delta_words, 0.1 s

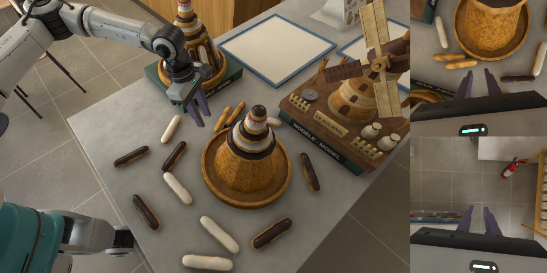R 9 293 -359, 14 97 -22, -84 0 -55, 32. L -30 533 407, 25 96 -11, -44 1 -90, 35. Base. Camera 608, -4 84 53, 100 5 0

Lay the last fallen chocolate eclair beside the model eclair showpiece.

R right 0 L right 28 up 3 away 19 ccw 17 tipright 1 B500500500
